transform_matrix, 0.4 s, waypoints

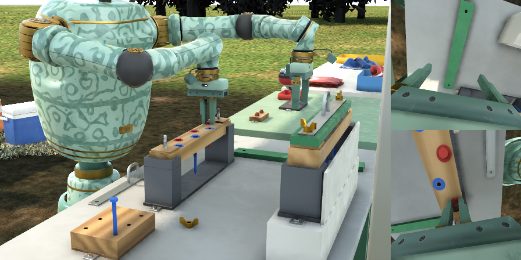R 406 85 146, 2 2 -100, -98 -21 -2, 14. L 600 291 190, 0 -1 -100, 21 -98 1, 110. Base. Camera 1234 -1134 486, -57 79 -24, 81 58 0
right matrix: 0.207 -0.978 0.019 0.406 -0.978 -0.207 0.017 0.085 -0.012 -0.022 -1.000 0.146; gripper: 0.014
left matrix: 0.978 0.207 0.002 0.600 0.207 -0.978 -0.007 0.291 0.001 0.007 -1.000 0.190; gripper: 0.110
base: 0.000 0.000 0.000

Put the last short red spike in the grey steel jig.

right matrix: 0.207 -0.978 0.019 0.406 -0.978 -0.207 0.016 0.086 -0.012 -0.022 -1.000 0.146; gripper: 0.029
left matrix: 0.978 0.207 0.002 0.600 0.207 -0.978 -0.007 0.291 0.000 0.007 -1.000 0.190
